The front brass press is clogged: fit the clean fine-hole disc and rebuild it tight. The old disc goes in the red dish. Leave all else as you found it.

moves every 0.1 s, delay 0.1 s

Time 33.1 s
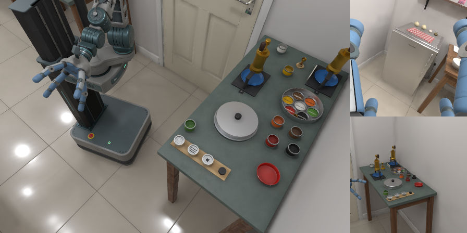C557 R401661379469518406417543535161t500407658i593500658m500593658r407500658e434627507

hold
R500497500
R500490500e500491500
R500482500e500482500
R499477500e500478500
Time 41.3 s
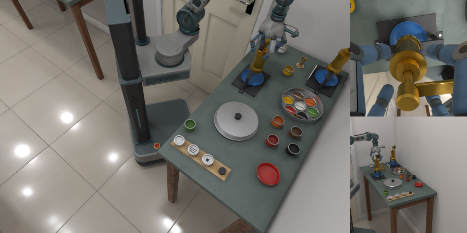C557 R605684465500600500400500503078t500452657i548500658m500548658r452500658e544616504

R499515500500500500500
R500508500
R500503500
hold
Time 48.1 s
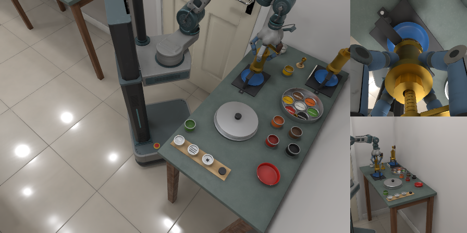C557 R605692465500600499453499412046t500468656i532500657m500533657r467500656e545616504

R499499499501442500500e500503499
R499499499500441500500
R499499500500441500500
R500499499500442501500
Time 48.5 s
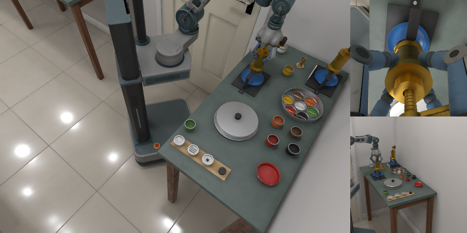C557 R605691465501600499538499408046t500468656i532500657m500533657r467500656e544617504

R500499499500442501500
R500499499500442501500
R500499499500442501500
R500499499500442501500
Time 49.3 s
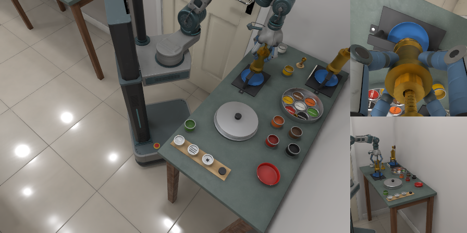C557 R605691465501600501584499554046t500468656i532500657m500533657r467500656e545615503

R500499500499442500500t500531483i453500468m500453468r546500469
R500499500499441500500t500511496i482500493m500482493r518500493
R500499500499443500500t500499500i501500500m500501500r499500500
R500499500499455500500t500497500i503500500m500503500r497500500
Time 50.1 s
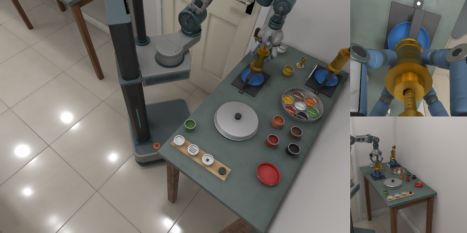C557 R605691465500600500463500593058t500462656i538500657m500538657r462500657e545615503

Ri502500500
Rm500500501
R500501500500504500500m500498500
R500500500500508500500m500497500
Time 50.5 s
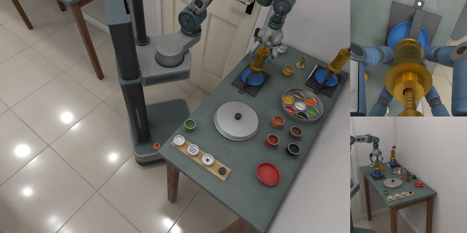C557 R605691465500600500463500593071t500457657i544500657m500547657r457500657e545615503

R500500500500518500500
R500500500500530500500
R500500500500543500500
R500500499500553500500
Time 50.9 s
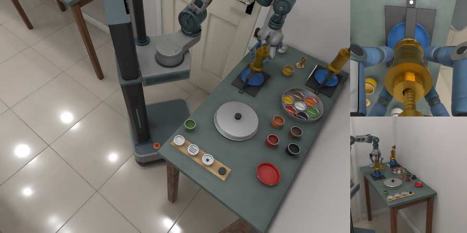C557 R605691465500600500489500599068t500457657i544500657m500544657r457500657e545615503

R500500499500557500500
R500500500500558500500
R500500501500558500500
R500500501500558500500e500504502
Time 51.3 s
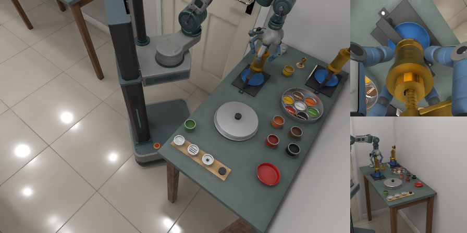C557 R605691464500600500566500575068t500457657i544500657m500544657r457500657e545615503

R500500500500558500500
R500500500500558500500
R500500499500558500500
R500500500500558500500
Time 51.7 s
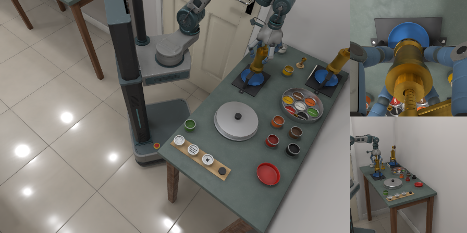C557 R605691465500600500600500498068t500457657i544500657m500544657r457500657e545616503

R500500500500558500500
R500500500500558500500
R500500499500558500500
R500500500500558500500
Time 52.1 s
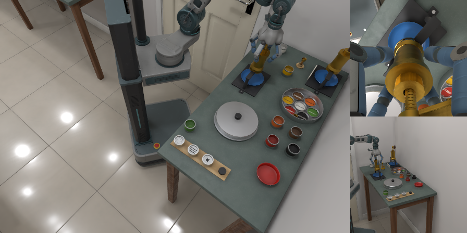C557 R605691465500600500563500422068t500457657i544500657m500544657r457500657e545616503

R500500500500558500500
R500501500500558500500
R500500500500559499500
R500500500500559499500i499500501e499503501
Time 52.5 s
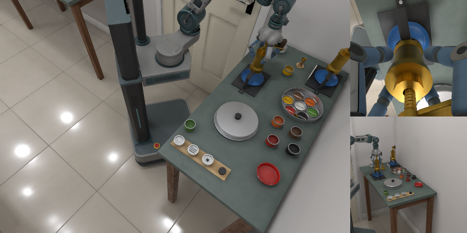C557 R605691465500600499481499402068t500457657i544500657m500544657r457500657e545616503

R500500499501558500500
R500500500501556500500t500506500i494500500m500494500r505500500
R500500499500545500500t500512500i487500499m500488500r511500500
R499500500500530500500m500488500
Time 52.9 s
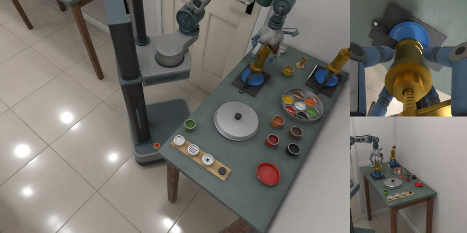C557 R605691465500600500413500451066t500458657i543500658m500543657r458500657e545617503

R500500500500508500500t500505500i494500500m500495500r505500501
R500500499500487500500t500501500i499500500r499500500
R500500500500465500500t500517493i475500489m500475489r524500490
R499499500500448500500t500532483i454500472m500454472r546500472
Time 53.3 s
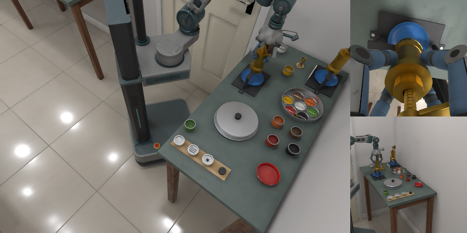C557 R605691465500600500406500466052t500465658i535500658m500535658r464500658e545617503

R499499500500441500500t500541474i445500456m500445457r555500457
R499498500501441500500t500538476i447500459m500447460r553500460e499502500
R499497500501441500500t500539476i446500457m500446457r554500458
R499497500500441500500t500540474i445500454m500445454r555500455
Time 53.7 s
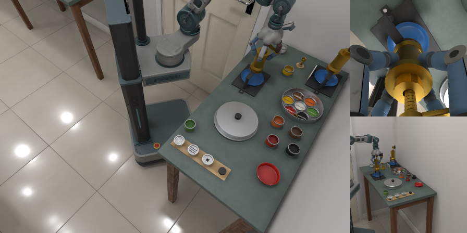C557 R605691465500600500461500408046t500468656i532500657m500532657r467500656e545617503

R499496499500441500500m500444454
R499496499500441500500
R499496499500441500500
R500495499500441501500
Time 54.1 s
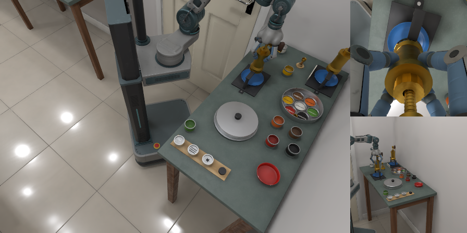C557 R605691465500600500547499412045t500468656i532500657m500532657r468500656e544616503

R500495499500441501500
R500495499500441500500
R500494499500440500500e500502500
R500494499500440500500
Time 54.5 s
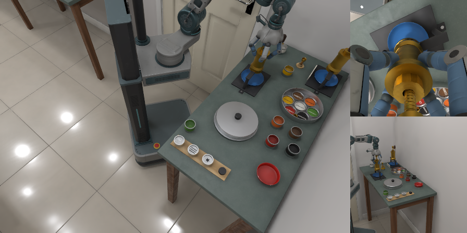C557 R605691465500600500598500480045t500468656i532500657m500532657r468500656e544615503

R500494500500441500500
R500493500499441500500
R500493500499441500500
R500493500499443500500i444500453m500444453r555500454
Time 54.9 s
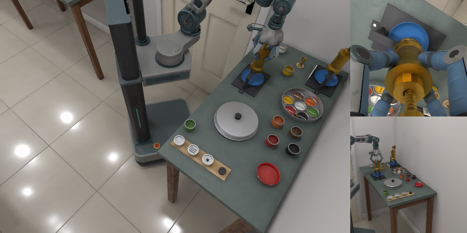C557 R605691465500600501577499564045t500468656i532500657m500532657r468500656e544616503

R500493500499454500500
R499494500499468500500
R499498500500483500500
hold
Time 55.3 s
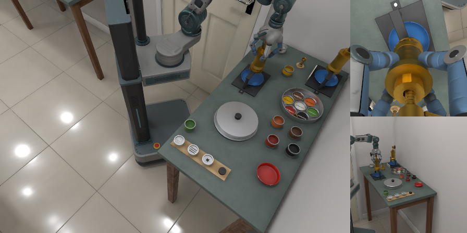C557 R605689465500600500519500598045t500468656i532500657m500532657r468500656e545615503

hold
hold
hold
hold
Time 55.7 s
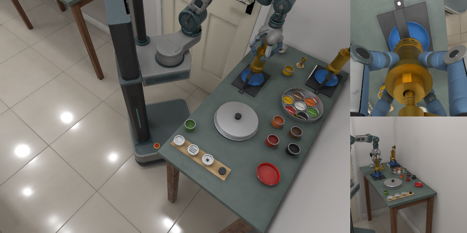C557 R605690465500600500514500599045t500468656i532500657m500532657r468500656e544615503

R500493500
R500488500
R499484500
R499480500
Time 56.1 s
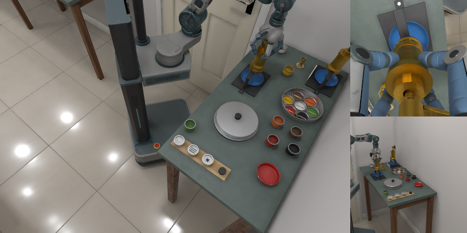C557 R605687465500600500514500599045t500468656i532500657m500532657r468500656e544615503

R500479500
R501480498
R502481493
R505482486500501500500
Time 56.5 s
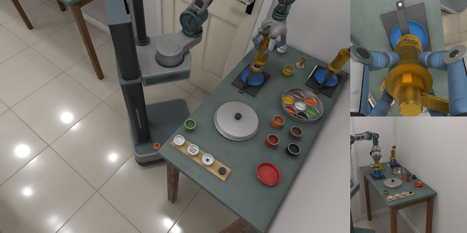C557 R606679464500600500514500599045t500468656i532500657m500532657r468500656e544614503

R510490474500505500500
R514500464500509500500e523511476
R516506457500512500500
R516508456500514500500
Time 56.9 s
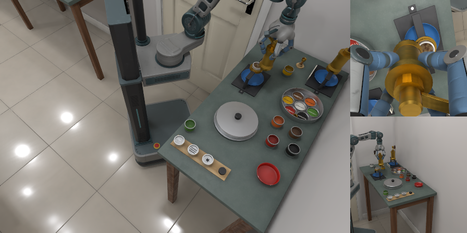C557 R610678452500600500524500597045t500468656i532500657m500532657r468500656e550617496

R517511456500516500500
R516515458500518500500
R513523465500518499500
R510531474500517499500
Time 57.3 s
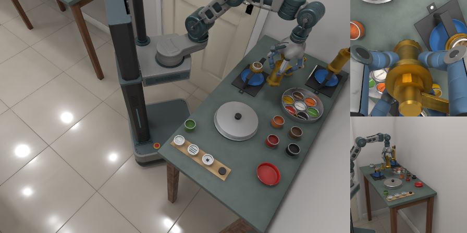C557 R618685433499600500547500588045t500468656i532500657m500532657r467500656e562623481

R505535485500514499500
R502535494500512499500
R500530500499510500500
R499525502499507500500
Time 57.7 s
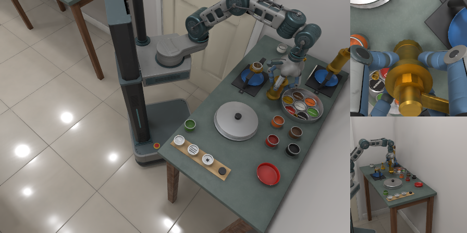C557 R620701427500600501564500577045t500468656i532500657m500532657r468500656e566629474

R499520501500505500500
R499516500500503499500
R499511501
R499507502500500500500
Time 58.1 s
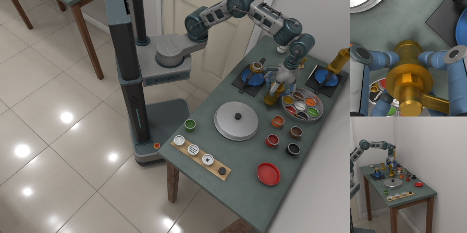C557 R620711427500600500569500572045t500468656i532500657m500532657r468500656e567631474

R499505501
R499506500
R500505500
R500502500
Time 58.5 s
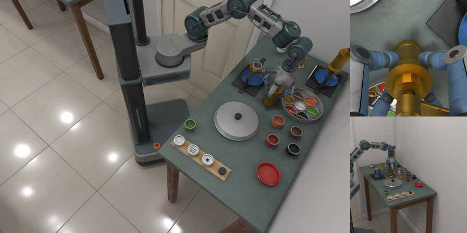C557 R620715427500600500569500572045t500468656i532500657m500532657r468500656e567632474

R500500500
hold
hold
R500497500
hold
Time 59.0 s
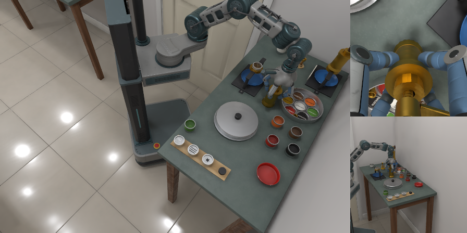C557 R620716427500600500569500572045t500468656i532500657m500532657r468500656e568632474

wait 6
Rt500539475i446500456m500446456r554500457
R499500500t500520491i469500484m500469484r531500485
Rt500499500i501500500m500501500r499500500
Rt500498500i502500500m500502500r498500500
Rt500496500i504500500m500504500r496500500
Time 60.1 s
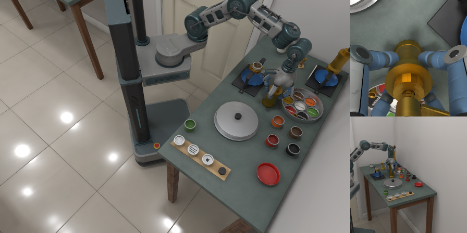C557 R620715427500600500569500572047t500467656i533500657m500533657r467500657e568632473

Rt500497500i504500500m500504500r497500500
hold
hold
R500500500t500499500i502500500m500502500r499500500
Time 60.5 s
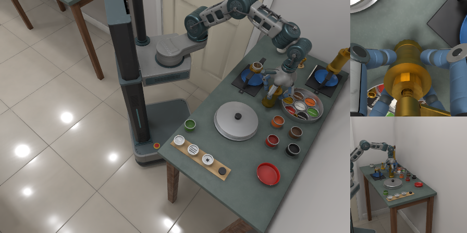C557 R620715427500600500569500572056t500463657i537500657m500537657r463500657e568632474

R500496500t500491500i509500500m500509500r491500500
R500490501
R500481500t500492500i508500500r492500500
R500471500
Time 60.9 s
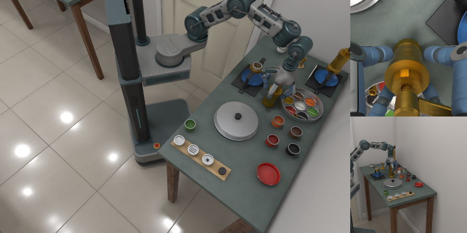C557 R620713427500600500569500572071t500455657i545500657m500545657r455500657e567632474

R500462500t500498500m500502500
R500454500500500499500t500499500
R499452501497500496500t500500501
R497455504492500491500
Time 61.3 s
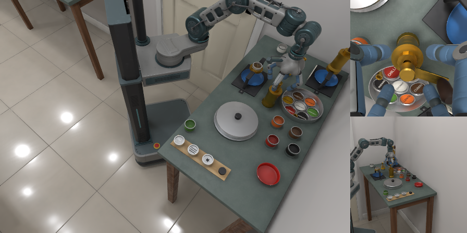C557 R620695427502600499569500572076t500452657i547500657m500547657r453500657e565627475

R494462512489500487500
R492470519488500486500
R489480525488500486500
R487489531488500486500
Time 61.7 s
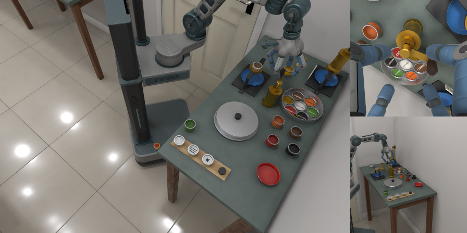C557 R618680433520596483569498572076t500453658i547500657m500547657r453500657e553618488

R483494539492500488500
R481497544497500493500
R483501543503500501500
R486505538508500509500
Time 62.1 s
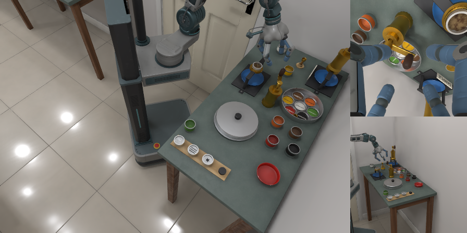C557 R611678450534590475568494573076t500453658i547500657m500547657r453500657e533612508

R490511531511500514500
R492518524512500516500
R495525516512500516500
R498529509511500514500
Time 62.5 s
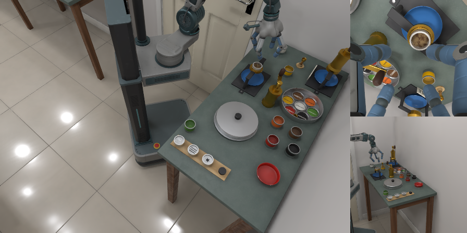C557 R606684463516598489569497572076t500453658i548500657m500547657r453500657e534612510

R499529504508500511500e524511485
R500526501505499508500
R500517501503499505500
R501507499
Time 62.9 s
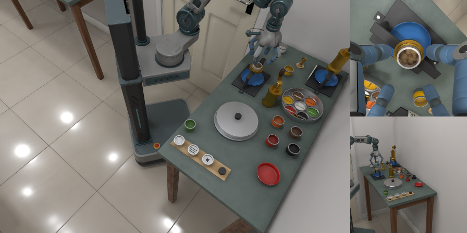C557 R605695465501600499569500572076t500453658i548500657m500547657r453500657e544616504

R500501499
hold
Rt500502499i499500500m500499500
R500505500t500505499i496500500m500496500r504500500
